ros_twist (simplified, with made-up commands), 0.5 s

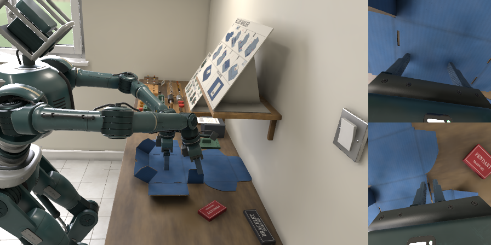R 631 -145 875, 30 -1 -95, -4 -100 -1, 18. L 521 17 815, 1 0 -100, -7 -100 0, 94. Base. Camera 390 -1093 1487, 16 90 -40, 99 -15 7

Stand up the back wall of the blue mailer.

right_twist: {linear: {x: -0.044, y: 0.008, z: 0.003}, angular: {x: 0.00, y: 0.06, z: 0.00}}
right_gripper: {position: 0.000}
left_twist: {linear: {x: 0.000, y: 0.000, z: 0.000}, angular: {x: 0.00, y: 0.00, z: 0.00}}
left_gripper: {position: 0.095}
cmd_vel: {linear: {x: 0.000, y: 0.000}, angular: {z: 0.000}}
